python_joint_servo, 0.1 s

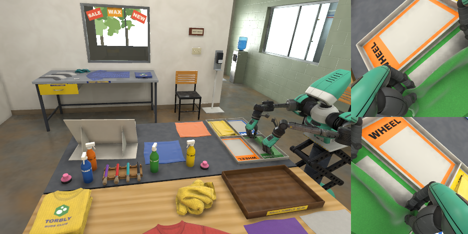R joints 97 19 -68 71 71 -89 41, 624 -26 45, -39 6 -92, 91 17 -37, 1, tips 11 43 122, 20 57 126, 3 61 127, -13 53 122, -28 53 109. L joints 118 40 -100 79 98 -73 34, 621 161 44, -39 -8 -92, -91 14 38, 0, tips 20 -48 121, 25 -61 126, 4 -53 123, -12 -52 122, -28 -54 109. Torso joints 133. Base. Camera 1501 1214 806, -18 -89 -41, -98 18 4
right.servo_j([1.695, 0.330, -1.184, 1.234, 1.236, -1.551, 0.710])
right.gripper.move(0.001)
right.move_thumb(0.011, 0.043, 0.122)
right.move_index(0.020, 0.057, 0.126)
right.move_middle(0.003, 0.061, 0.127)
right.move_ring(-0.013, 0.053, 0.122)
right.move_little(-0.028, 0.053, 0.109)
left.servo_j([2.057, 0.695, -1.752, 1.378, 1.705, -1.273, 0.586])
left.gripper.move(0.000)
left.move_thumb(0.020, -0.048, 0.121)
left.move_index(0.025, -0.061, 0.126)
left.move_middle(0.004, -0.053, 0.123)
left.move_ring(-0.012, -0.052, 0.122)
left.move_little(-0.028, -0.054, 0.109)
torso.move(0.133)
base.move(0.000, 0.000, 0.000)

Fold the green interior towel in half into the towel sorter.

right.servo_j([1.699, 0.305, -1.188, 1.174, 1.238, -1.555, 0.688])
right.gripper.move(0.000)
right.move_thumb(0.021, 0.080, 0.100)
right.move_index(0.020, 0.033, 0.114)
right.move_middle(0.005, 0.046, 0.119)
right.move_ring(-0.013, 0.051, 0.122)
right.move_little(-0.028, 0.054, 0.109)
left.servo_j([2.046, 0.663, -1.752, 1.322, 1.713, -1.290, 0.566])
left.move_thumb(0.021, -0.078, 0.101)
left.move_index(0.019, -0.035, 0.115)
left.move_middle(0.005, -0.046, 0.120)
left.move_little(-0.028, -0.055, 0.109)
